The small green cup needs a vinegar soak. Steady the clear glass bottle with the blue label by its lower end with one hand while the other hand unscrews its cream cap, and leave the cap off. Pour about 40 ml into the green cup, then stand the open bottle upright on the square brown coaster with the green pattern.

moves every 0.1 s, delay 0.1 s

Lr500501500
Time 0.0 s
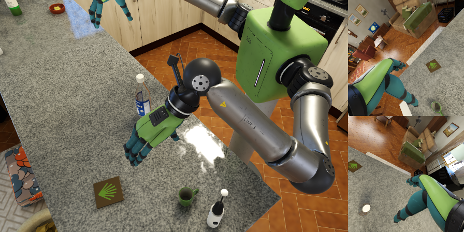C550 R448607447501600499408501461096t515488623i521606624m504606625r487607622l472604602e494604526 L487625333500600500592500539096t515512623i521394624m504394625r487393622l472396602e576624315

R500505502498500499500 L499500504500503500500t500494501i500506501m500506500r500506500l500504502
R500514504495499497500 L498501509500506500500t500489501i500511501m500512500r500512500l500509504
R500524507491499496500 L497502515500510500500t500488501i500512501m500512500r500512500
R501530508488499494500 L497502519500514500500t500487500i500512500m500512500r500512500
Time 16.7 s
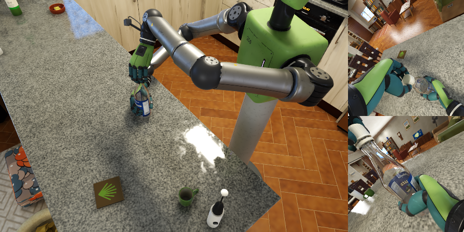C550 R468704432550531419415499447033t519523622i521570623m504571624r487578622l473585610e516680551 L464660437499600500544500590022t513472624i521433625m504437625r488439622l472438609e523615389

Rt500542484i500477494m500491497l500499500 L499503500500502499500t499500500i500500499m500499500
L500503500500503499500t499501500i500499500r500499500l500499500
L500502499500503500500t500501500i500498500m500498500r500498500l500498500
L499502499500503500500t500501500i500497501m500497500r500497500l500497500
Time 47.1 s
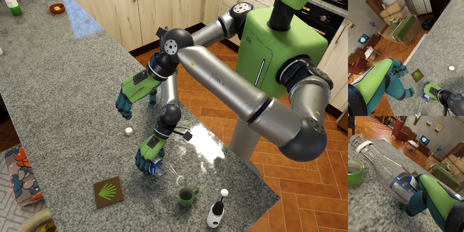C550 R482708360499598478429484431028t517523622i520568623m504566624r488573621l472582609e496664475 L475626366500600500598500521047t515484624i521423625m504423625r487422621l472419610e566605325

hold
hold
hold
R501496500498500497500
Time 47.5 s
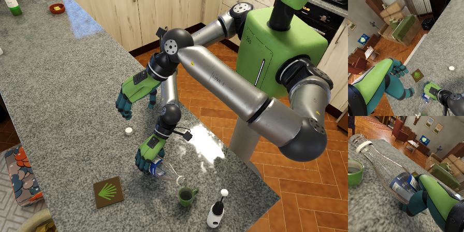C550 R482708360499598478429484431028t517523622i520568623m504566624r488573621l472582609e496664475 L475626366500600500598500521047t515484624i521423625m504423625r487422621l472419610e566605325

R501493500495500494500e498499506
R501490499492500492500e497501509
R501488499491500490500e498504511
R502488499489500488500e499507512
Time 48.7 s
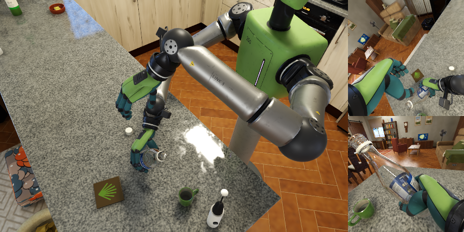C550 R479695355533571437418488444028t517523622i519568623m504566624r487573621l472582609e497673484 L475626366500600500598500521047t515484624i521423625m504423625r487422621l472419610e566605325

R471495489489514495500 L500500500
R472495488489514495500
R472495488489514495500e513510482
R472495488490514495500e511506480
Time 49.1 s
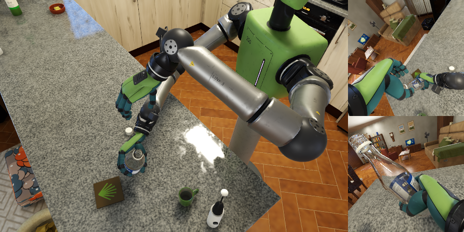C550 R466693349524556421408489464028t517524622i519568623m504566624r487573621l472582609e502679478 L475626366500600500598500521047t515484624i521423625m504423625r487422621l472419610e566605325

R472495488490514495500e510501479
R473495487489514495500e509498477
R473494487489514495500e510496475
R473495487489514495500t505544481r500494499l501494501e512495471
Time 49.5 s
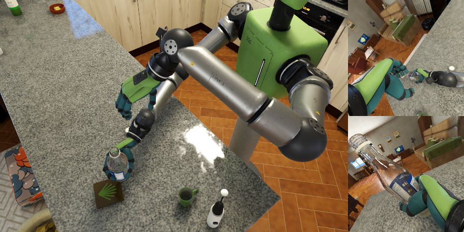C550 R453691343511541409401493485028t516524622i519568623m504566624r487573621l472582609e506680470 L475626366500600500598500521047t515484624i521423625m504423625r487422621l472419610e566605325

R474498487490513496500e515493468
R480508490493510497500e516494469
R486518493495508498500l501496500e517494472
R493522496e514496479
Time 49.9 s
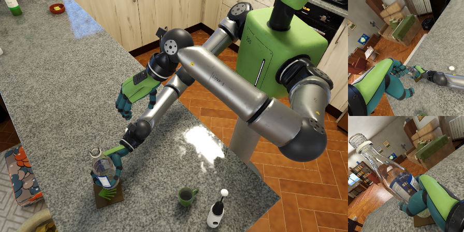C550 R443692338498528404400499501028t517523622i519568623m504566624r487573621l472582609e512677457 L475626366500600500598500521047t515484624i521423625m504423625r487422621l472419610e566605325

R499518498e510498487
R501510499500500500500t506544481l501495501e505499494
hold
hold
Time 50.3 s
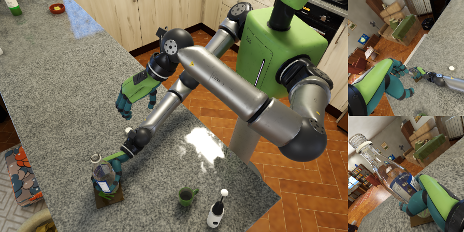C550 R442699338497526403400499503028t517523622i519568623m504566624r487573621l472582609e516676451 L475626366500600500598500521047t515484624i521423625m504423625r487422621l472419610e566605325

R500499500501501500500
Rl501497500
R500500500501500500500
hold
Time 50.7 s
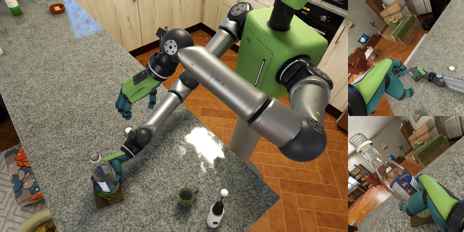C550 R442699338496526404400499504028t517523622i519568623m504566624r487573621l472582609e517676451 L475626366500600500598500521047t515484624i521423625m504423625r487422621l472419610e566605325

R500499500
Rl500495501
hold
R500500499
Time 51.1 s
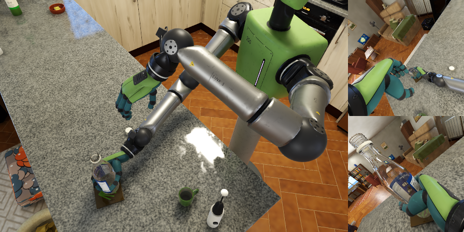C550 R442699338496527404400499504028t517523622i519568623m504566624r487573621l471582609e516676452 L475626366500600500598500521047t515484624i521423625m504423625r487422621l472419610e566605325

R501500498501497500500t504544481l501497500
R502500497501494500500
R501501497501493500500
R501502498500493500500
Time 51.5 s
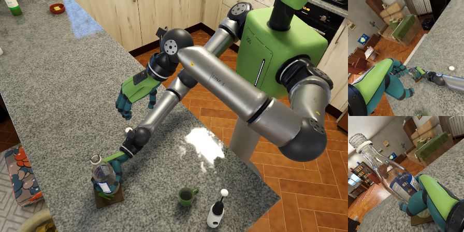C550 R443700337501527404400499498028t517524622i519568623m504566624r487573621l472582609e515674452 L475626366500600500598500521047t515484624i521423625m504423625r487422621l472419610e566605325

R500502499l501495501
R500504500
R501505499501500500500
R500505500l501496500
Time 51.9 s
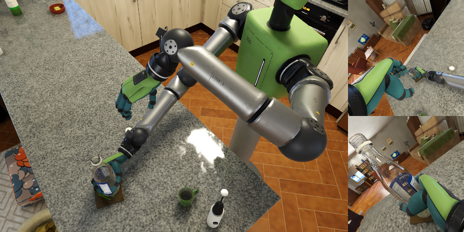C550 R443701336506526404400499494028t517523622i519568623m504566624r487573621l472582609e514670450 L475626366500600500598500521047t515484624i521423625m504423625r487422621l472419610e566605325

hold
hold
hold
R500502500500500500500t502524494i501488498m500496499r500497500l500498500
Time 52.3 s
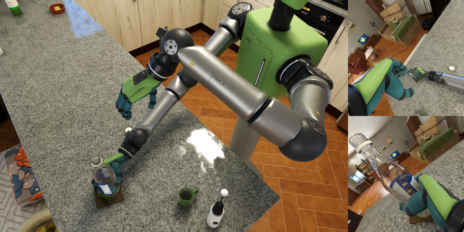C550 R443702336506527404400499494028t517523622i519568623m504566624r487573621l472582609e515670449 L475626366500600500598500521047t515484624i521423625m504423625r487422621l472419610e566605325

Rt499500500i500499500m500499500r500499500l500500501
Rt500499500i500501500m500501500r500501500l500501500
Ri499501500m500502500r500502500l500502500
Rt500501500i500502500m500503500r500503500l500502500
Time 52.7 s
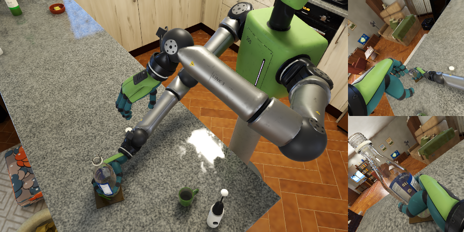C550 R443702336506526404400499493034t517519622i519570623m504566624r487574621l472583609e515670448 L475626366500600500598500521047t515484624i521423625m504423625r487422621l472419610e566605325

R500501500t500501500i500502500m500503500r500503500l500503500
Rt499492501i500511501m500513500r500508500l500507500
Rt498484502i501520502m500519501r500513500l501509498
Rt498475501i502527501m500522501r500517500l501511496
